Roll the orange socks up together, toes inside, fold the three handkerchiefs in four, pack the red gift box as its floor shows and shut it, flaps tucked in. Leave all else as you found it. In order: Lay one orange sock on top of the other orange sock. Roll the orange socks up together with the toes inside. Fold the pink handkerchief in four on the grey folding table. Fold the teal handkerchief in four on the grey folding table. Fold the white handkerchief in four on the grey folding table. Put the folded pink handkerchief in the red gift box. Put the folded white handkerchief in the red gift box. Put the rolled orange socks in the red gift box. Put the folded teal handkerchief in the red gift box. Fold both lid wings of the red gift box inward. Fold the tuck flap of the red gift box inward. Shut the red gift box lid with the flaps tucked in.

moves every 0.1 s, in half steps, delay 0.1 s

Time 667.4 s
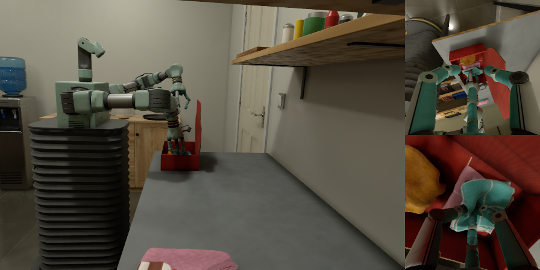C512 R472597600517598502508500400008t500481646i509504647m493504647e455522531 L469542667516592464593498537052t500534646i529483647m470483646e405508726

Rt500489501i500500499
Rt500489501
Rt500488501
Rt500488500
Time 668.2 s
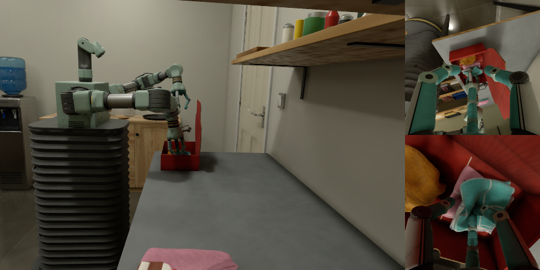C512 R472597600517598501508500400029t500453648i509505646m491505646e455522531 L469542667516592464593498537052t500534646i529483647m470483646e405508726

Rt500491499
hold
R496492497
R496484497502500499500
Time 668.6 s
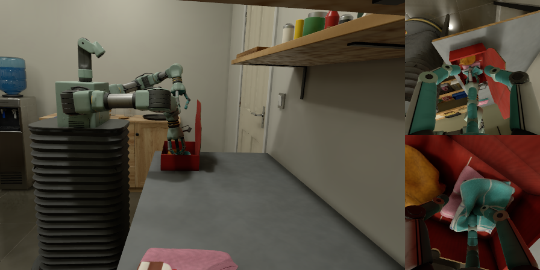C512 R472598600517599501508499400036t500443647i509505646m491505646e455522532 L469542667516592464593498537052t500534646i529483647m470483646e405508726

R496474497
R497464499
R496456500
R496450500
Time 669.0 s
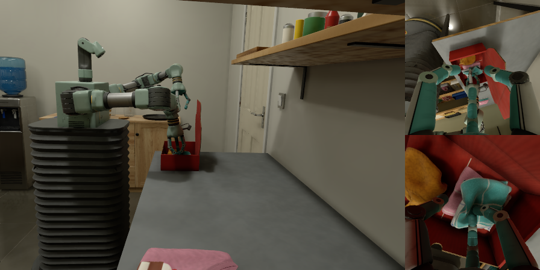C512 R472594600517598501508500400036t500442647i509505646m491505646e454520531 L469542667516592464593498537052t500534646i529483647m470483646e405508726

R493448499500502500500
R491448500
R489448501502504499500
R488448503
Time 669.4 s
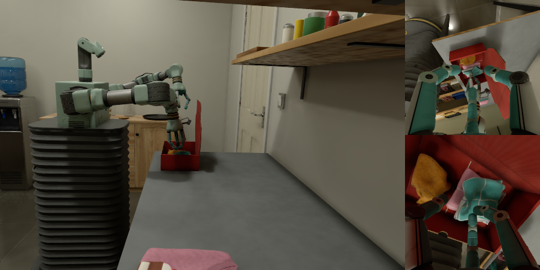C512 R471586600517598501507500400036t500442647i509505646m491505646e454515531 L469542667516592464593498537052t500534646i529483647m470483646e405508726

R488450503502504499500
R488454503
R488462503500504500500
R489470501
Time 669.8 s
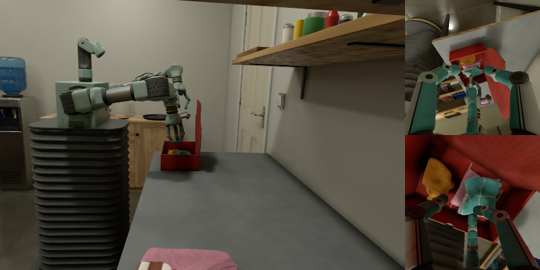C512 R470579601518598502505501400036t500442647i509505646m491505646e453510531 L469542667516592464593498537052t500534646i529483647m470483646e405508726

hold
hold
hold
hold
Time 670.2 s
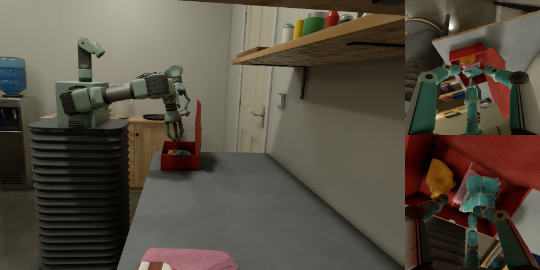C512 R469577601518598501504501400036t500442647i509505646m491505646e452508531 L469542667516592464593498537052t500534646i529483647m470483646e405508726

R497488493503506501500t500521500i513508501m487507501 L501496497499502498500
R493476486504512500500t500524500i521512500m479512500 L504496498499504498500
R491460476508520503500 L508496498497506499500
R488448466510528502500 L510496498497508499500
R489438457513534505500 L513494499495508498500
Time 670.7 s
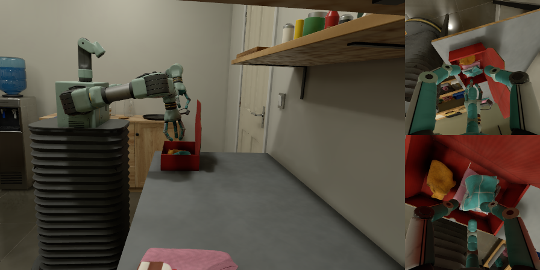C512 R468574600517598502499502400046t500464647i525514647m475514647e452507529 L470542667516592464593498535052t500534646i529483647m470483646e405509726

R490432450514540507500 L515494499495510498500
R492432446517542508500 L517494499495510498500
R493436443517542508500e478496431 L517494499495510498500
R499440441519542507500 L516496497495508498500
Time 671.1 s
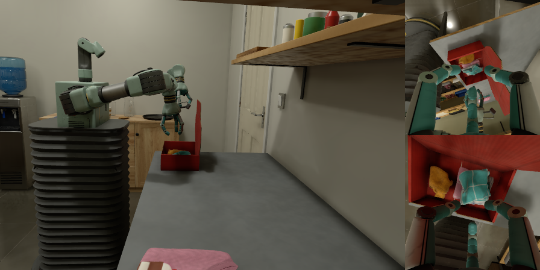C512 R467564593515599506479509403052t500466647i529517646m471517647e449504520 L472542667514591460595498531052t500534646i529483647m470483646e406509725

R504444438519542509500 L514496498495506498500
R509448434520542510500 L513498499495506498500
R512450432522542509500 L513498499
R516452431523540511500 L511498499497504499500
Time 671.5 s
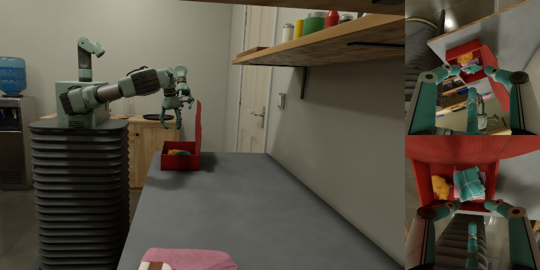C512 R468556585513598513458518411052t500466647i530517646m470517647e445504508 L475542667513589457596498527052t500534646i529483647m470483646e408509724

R520452429525538510500 L511496499497504499500
R521454428526538512500 L511496499497504499500
R524458429527538514500 L511498499497504499500
R526462433526538517500 L510498498497504499500
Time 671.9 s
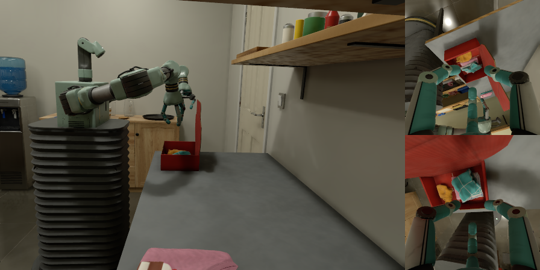C512 R470550576512597522441524423052t500466647i530517646m470517647e439506496 L477542667513589456597499525052t500534646i529483647m470483646e409510724

R529466435526536517500 L513498499497504499500
R532472441524536518500 L513498499496506500500
R533478447525536519500 L515498499496506500500
R533484453523536520500 L515498499495506498500
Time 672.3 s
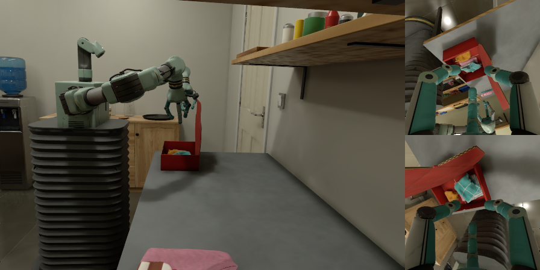C512 R474544566509594533425528440052t500466647i530517646m470517647e434509487 L479542667512588454597499523052t500534646i529483647m470483646e411510722

R537490461522536523500 L517498499495506498500
R544496466520536524500 L521500497495508498500
R553500471521536526500 L526502494493510499500
R561502476520534528500 L532504492493512499500
